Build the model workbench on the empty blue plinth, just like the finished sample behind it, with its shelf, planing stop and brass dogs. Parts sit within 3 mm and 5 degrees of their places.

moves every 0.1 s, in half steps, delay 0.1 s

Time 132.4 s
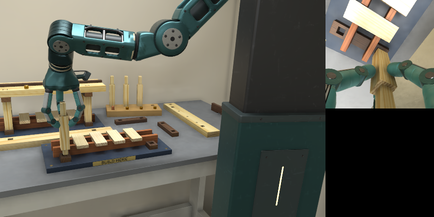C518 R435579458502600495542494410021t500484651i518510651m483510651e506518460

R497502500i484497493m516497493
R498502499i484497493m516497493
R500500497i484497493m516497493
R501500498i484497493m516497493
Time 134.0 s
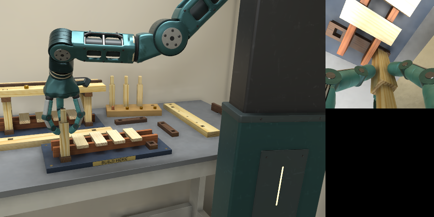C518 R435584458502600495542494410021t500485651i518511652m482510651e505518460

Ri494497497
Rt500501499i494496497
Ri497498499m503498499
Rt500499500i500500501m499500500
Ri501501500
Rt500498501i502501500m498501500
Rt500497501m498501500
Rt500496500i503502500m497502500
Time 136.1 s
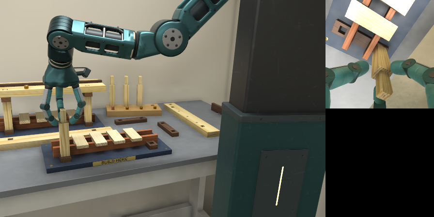C518 R435571458502600495542494410035t500474653i522513652m477513653e505518460

R507428515t500497500i503501500m498501500
R513456541501502498500m497502500
R521478571501504498500
R531494599500506500500
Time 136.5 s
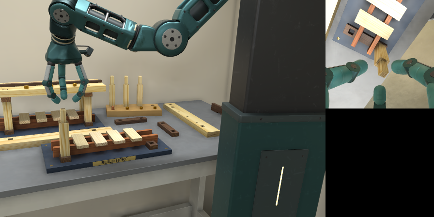C518 R437561466502600495541495409040t500471653i524514652m475514653e506520463

R536500616500506500500
R540504621503506500500
R540502621503504500500
R540502621503504500500
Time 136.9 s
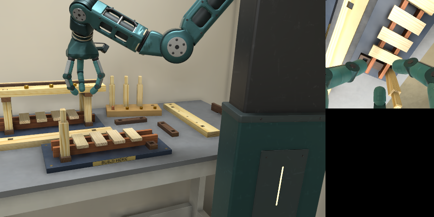C518 R445561490502600495537495407041t500471653i525514652m474515653e513525474

R540504621502506501500
R539504620502506501500
R539502622503506500500
R539502622503506500500
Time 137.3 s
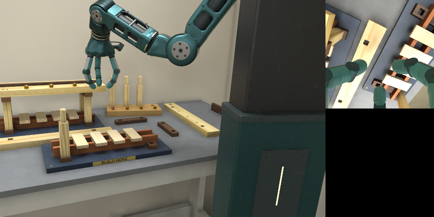C518 R454562515501600496534496406041t500471653i525514652m474515653e518527484

R539502622503506500500
R539502620502504501500
R539502620503504502500
R539502620503506502500
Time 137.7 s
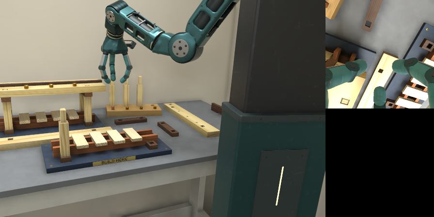C518 R462562541501600497530497405041t500471653i525514652m474515653e521527495

R540502621503506500500
R539502622503506500500
R539502622503506500500
R539502622503506502500
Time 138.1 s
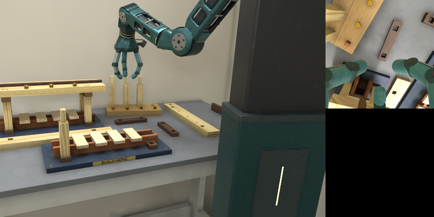C518 R470563566501600498526498404041t500471653i525514652m474515653e522522508

R538502617503506502500
R535502607
R530500594502504501500
R522500569
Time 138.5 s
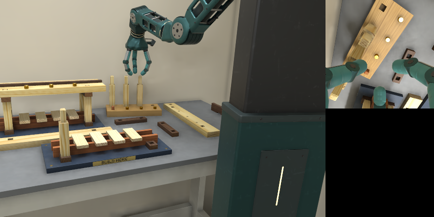C518 R478563589500600498523498403041t500471653i525514652m474515653e522513521

R515500545504502501500
R507500522
hold
R498500499500500500500
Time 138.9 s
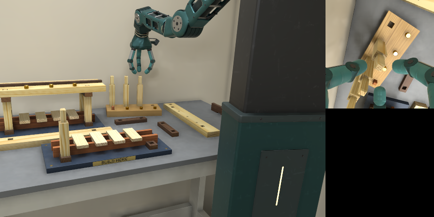C518 R480563595500600500522500402041t500471653i525514652m474515653e523510525

hold
hold
R500514500
R501532498
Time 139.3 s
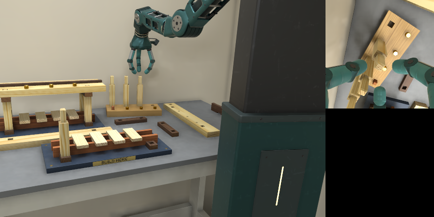C518 R479564595500600500522500403041t500471653i525514652m474515653e523510525

R502550497
R501560498
R501562498
R500554500
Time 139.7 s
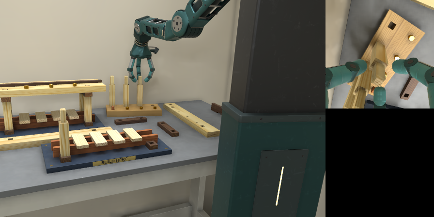C518 R480576594500600499522499402041t500471653i525514652m474515653e523510525

R500544500
R500532500t500503500i498499500m503498500
R500518500t500505500i496498500m505497500
Rt500505500
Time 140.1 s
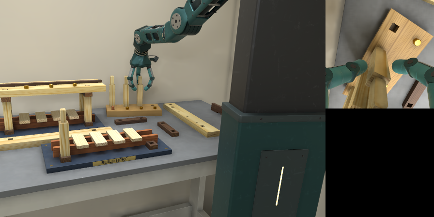C518 R480583594500600499522499402037t500473653i523514652m476514653e522508526

Rt500505500i496498500m505497500
Rt500505500i496498500m505497500
Rt500505500i496498500m505497500
Rt500505500i496498500m505497500
